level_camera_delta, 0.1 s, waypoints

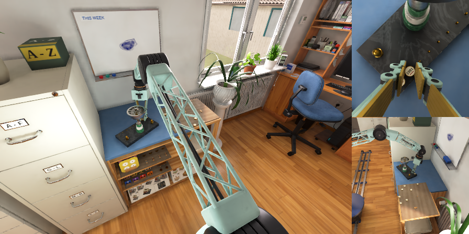R -272 758 963, -1 97 -22, -100 0 6, 22. Base. Camera 817, 0 62 79, 100 0 0

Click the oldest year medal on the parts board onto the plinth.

R500506499500501500489 B500500500
